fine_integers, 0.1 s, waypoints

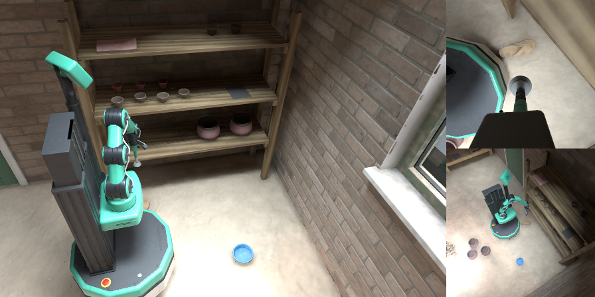R 137 384 484, -1 -1 -100, 65 76 -1, 40. Camera 227 -1022 1847, 23 71 -67, 96 -26 5
13697,38435,48426,-10876,-29449,150,4000

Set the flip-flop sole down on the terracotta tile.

13773,38387,46719,-10735,-29521,139,4000
